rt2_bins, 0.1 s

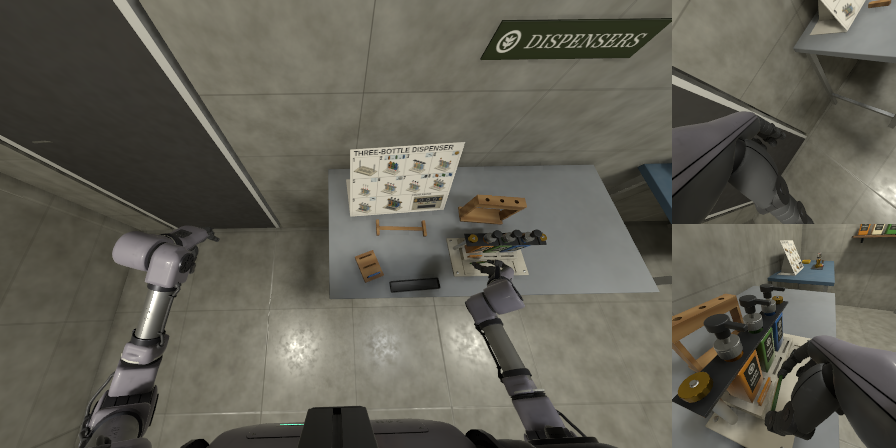R 359 -540 107, 54 13 -83, 2 -99 -14, 29, tips 15 16 124, 23 74 125, 5 45 62, -12 43 55, -28 41 51. L 394 404 240, -22 22 -95, -92 26 28, 96, tips 15 12 123, 26 -105 124, 5 -106 125, -16 -106 122, -40 -102 103. Base. Camera 216 -2 916, 36 -1 -93, -3 -100 0

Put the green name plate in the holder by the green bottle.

0 134 111 126 130 120 120 219 128 128 128 128 128 128 128 128 128 128 128 128 128 128 128 128 128 128 128 128 128 0 128 128 128 128 128 128 128 128 128 128 128 128 128 128 128 128 128 128
